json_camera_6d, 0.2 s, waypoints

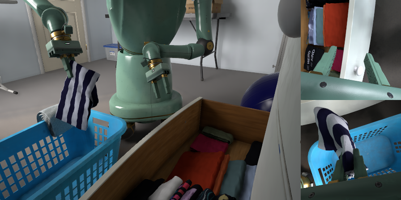R -282 -94 744, 29 96 3, -59 20 -78, 11. L 55 -29 903, 23 95 -20, -62 30 73, 55. Camera 741, -1 -92 -39
{"right": {"position": [-0.282, -0.094, 0.744], "rotation": [0.756, -0.213, -0.619, -0.587, 0.200, -0.785], "gripper": 0.011}, "left": {"position": [0.055, -0.029, 0.903], "rotation": [-0.751, 0.045, -0.659, -0.618, 0.304, 0.725], "gripper": 0.055}}

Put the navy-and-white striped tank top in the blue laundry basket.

{"right": {"position": [-0.352, -0.064, 0.744], "rotation": [0.602, -0.061, -0.796, -0.789, 0.112, -0.605], "gripper": 0.007}, "left": {"position": [0.056, 0.034, 0.941], "rotation": [-0.596, 0.055, -0.801, -0.674, 0.508, 0.536], "gripper": 0.055}}
